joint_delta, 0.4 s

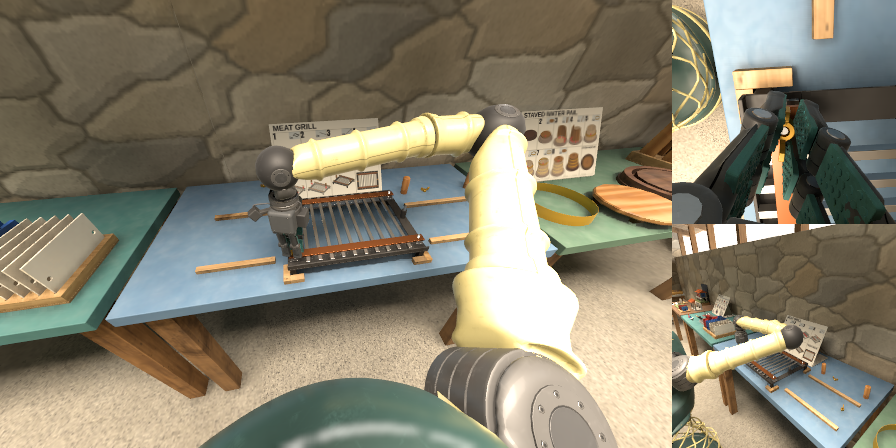R joints 115 53 76 132 -75 -85 -153, 531 -158 86, 0 0 -100, 75 -66 0, 10. Torso joints 464. Base. Head -31 41. Camera 123 -44 522, 65 -39 -65, -52 -86 0

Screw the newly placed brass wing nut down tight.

R531495466500509520968490 B500500500
